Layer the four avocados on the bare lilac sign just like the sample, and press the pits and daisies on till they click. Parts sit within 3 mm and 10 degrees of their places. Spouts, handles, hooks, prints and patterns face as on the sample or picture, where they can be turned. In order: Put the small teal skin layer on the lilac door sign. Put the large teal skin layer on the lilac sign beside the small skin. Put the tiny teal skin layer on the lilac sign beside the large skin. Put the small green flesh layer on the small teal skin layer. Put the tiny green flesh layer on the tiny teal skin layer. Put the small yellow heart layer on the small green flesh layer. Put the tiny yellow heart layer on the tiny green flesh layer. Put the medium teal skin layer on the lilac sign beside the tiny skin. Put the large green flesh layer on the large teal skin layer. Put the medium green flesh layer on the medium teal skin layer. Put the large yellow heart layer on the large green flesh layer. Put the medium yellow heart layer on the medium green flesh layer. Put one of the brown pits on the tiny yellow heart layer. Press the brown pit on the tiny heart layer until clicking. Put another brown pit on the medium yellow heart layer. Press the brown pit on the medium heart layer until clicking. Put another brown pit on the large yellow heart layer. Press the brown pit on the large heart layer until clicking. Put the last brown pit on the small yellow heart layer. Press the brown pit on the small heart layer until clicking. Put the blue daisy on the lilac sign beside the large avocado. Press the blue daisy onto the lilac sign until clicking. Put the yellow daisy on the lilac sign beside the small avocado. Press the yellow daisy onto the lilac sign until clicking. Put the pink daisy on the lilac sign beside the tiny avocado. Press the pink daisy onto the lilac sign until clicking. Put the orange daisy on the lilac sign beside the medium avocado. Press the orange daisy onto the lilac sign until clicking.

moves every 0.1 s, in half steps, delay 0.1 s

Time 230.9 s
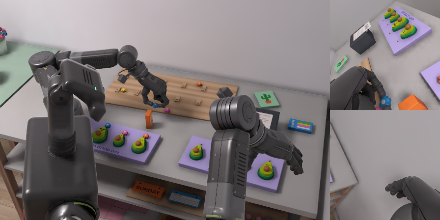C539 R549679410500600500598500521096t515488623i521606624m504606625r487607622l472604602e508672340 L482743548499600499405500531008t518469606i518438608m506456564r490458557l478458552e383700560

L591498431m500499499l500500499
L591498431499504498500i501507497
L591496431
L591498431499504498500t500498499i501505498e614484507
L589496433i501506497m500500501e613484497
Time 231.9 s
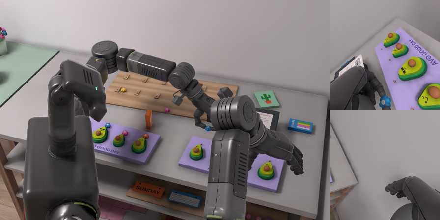C539 R549679410500600500598500520096t515488623i521606624m504606625r487607622l472604602e508672340 L528743513499600499407499537008t517469606i518438608m506455563r490457556l478459551e439695563

L549518461501502498500
L529522477i501509495
L511520489t500496498i501507497r500500499
L501514498t500498499i501505498
Lm500501501r500500501
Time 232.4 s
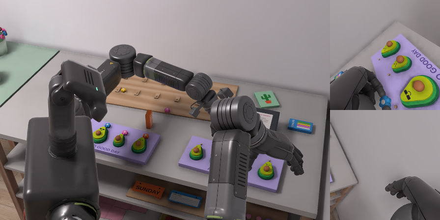C539 R549679410500600500598500521096t515488623i521606624m504606625r487607622l472604602e508672340 L540748505499600500408499538008t518469606i518438608m506455563r490457556l478459551e452697558

Lm500501502l501500501
Li501505497
hold
hold
hold
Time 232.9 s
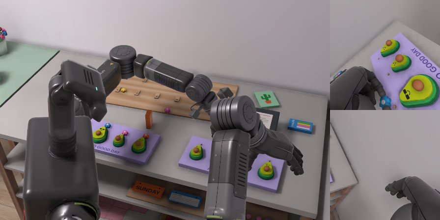C539 R549679410500600500598500521096t515488623i521606624m504606625r487607622l472604602e508672340 L540748505500600500408500538008t518470607i518438608m506456565r490457557l478459552e452697558

L496496499
hold
hold
hold
L500510500e500498500
L500522500500502500500
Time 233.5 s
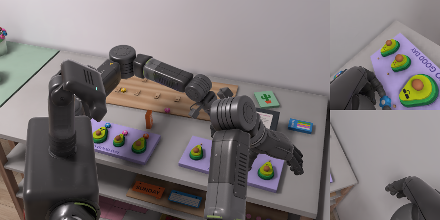C539 R549679410500600500598500521096t515488623i521606624m504606625r487607622l472604602e508672340 L540748505500600500408500538008t518470607i518438608m506456565r490457557l478459552e452697558

L500528500
L498526501
L498518499
L498512499
L498508499
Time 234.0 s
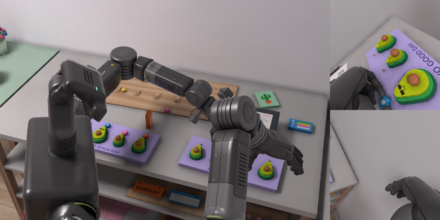C539 R549679410500600500598500521096t515488623i521606624m504606625r487607622l472604602e508672340 L540754505500600500408500539008t518470607i518438608m506456565r490457557l478459552e452699558

L498508501
L500506500
L499504498
L498502499
hold
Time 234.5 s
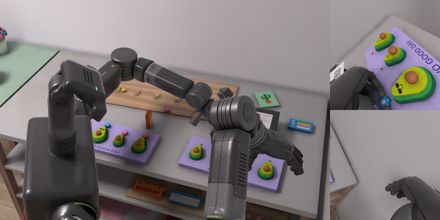C539 R549679410500600500598500521096t515488623i521606624m504606625r487607622l472604602e507672340 L540757505500600500408500539008t518470607i518438608m506456565r490457557l478459552e452699558

hold
Lt500499499i501503499
Lt500500501i500501500
Lt500501500i500499500
Lt500502500i500498500
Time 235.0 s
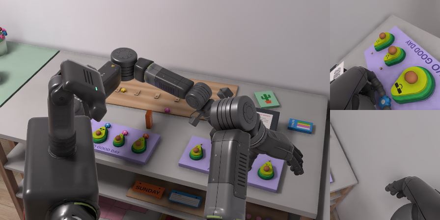C539 R549679410500600500598500520096t515488623i521606624m504606625r487607622l472604602e508672340 L540757505500600500408500539008t518470606i518438608m506456565r490457557l478459552e452700558

Lt500503501i500497500
Lt500503500
Lt500501500m500500501r500500501l500500501
Lm500501505r500500502
L500492500m500500506r500503504l501503503
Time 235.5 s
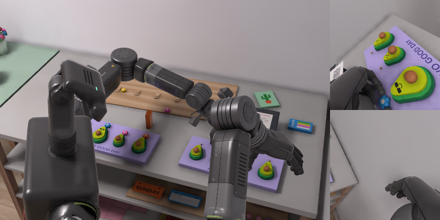C539 R549679410500600500598500521096t515488623i521606624m504606625r487607622l472604602e508672340 L540757505500600500408500539013t518473607i518434608m506456565r490457558l478459553e452700558

L500486500m500500506r500501504l501502504
L500482500m500500505l500501502
L500482500i499500499r500500502l500500502
L498486501r500500502l500500502
hold
